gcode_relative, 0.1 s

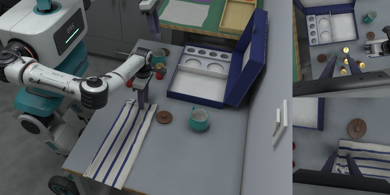R 421 34 16, 0 -4 -100, -2 -100 4, 44. L 402 283 226, 24 -8 -97, 0 -100 8, 46. Base. Camera 717 -773 945, -23 65 -72, 95 32 -1

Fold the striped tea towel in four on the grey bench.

T1 G91 G1 X0.1 Y-0.7 Z-1.0 A0.0 B0.0 C0.0 S35.0
